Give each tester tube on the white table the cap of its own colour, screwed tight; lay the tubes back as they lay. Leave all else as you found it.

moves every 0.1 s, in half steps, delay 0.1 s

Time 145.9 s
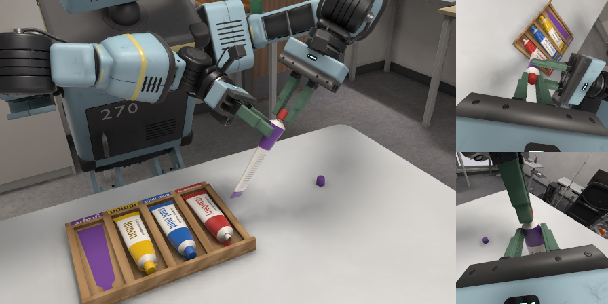C531 R518594422571537441460452422036e417555414 L522590425449582476421467552017e568561512

L499496498556408527500
L499498498556410527500e495482504
L499498498557410529500
L501500497559408528500
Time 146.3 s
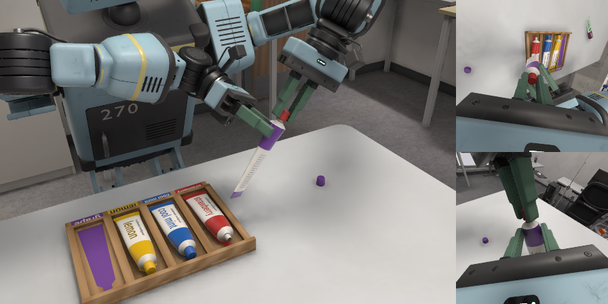C531 R518594422571537440460452422036e417555414 L522590425449582476421444476017e566556513

L501498497558408526500
L501498497556410527500
L502498499556410527500
L502496499558408526500e489478506
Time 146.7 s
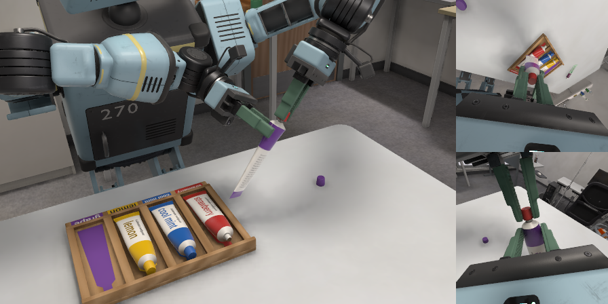C531 R518595422571537441460452422036e417555414 L522590425448582476470456415017e565551514

L502496499558408526500
L502496499556410527500
L502494499556410527500
L503496501554414526500
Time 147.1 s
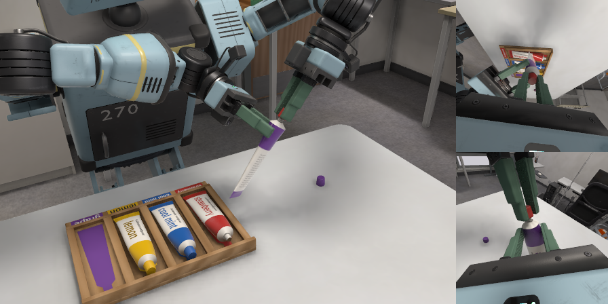C531 R518595422572537441461452422036e417555414 L522589425449582476538496408017e562545515

L502498499535446515500
L500500500513480506500
hold
hold
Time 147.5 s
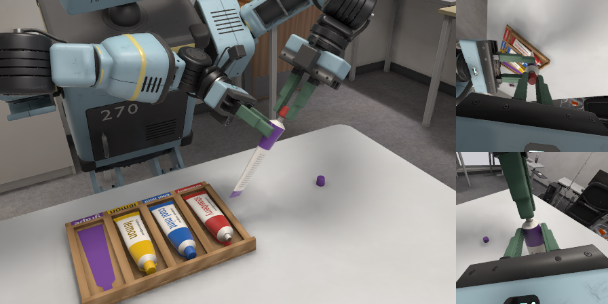C531 R518595422572537441461452422036e417555414 L523588425449582475571524433017e559541515

L506488504e508508504
L514478510e513516508
L530472525502502495500e517520517
L540476541504504488500e514514529
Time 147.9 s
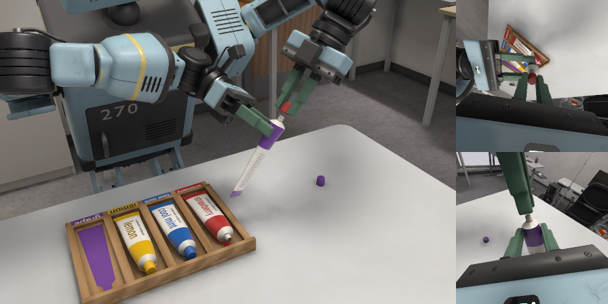C531 R518594422572537441461452422036e417555414 L524586426449582475570524433017e561543516

L541502564507508478500
L536538579511512471500
L531570576512512466500
L528588562512512466500
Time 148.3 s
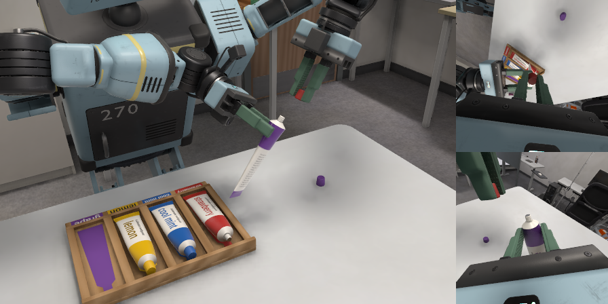C531 R518595422572537441461452422036e417555414 L532587439460590482570517431017e564544525

L524598545512512468500
L520604533511510471500
L516606526511510471500
L513606525510510473500
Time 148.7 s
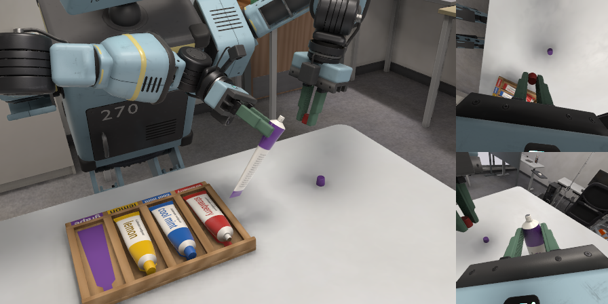C531 R518595422572537441461452422036e417555414 L537607449481598492567507426017e565546528

L511602519509508476500
L510596516506506481500
L507580508502504489500
L503562503501502496500e510528482
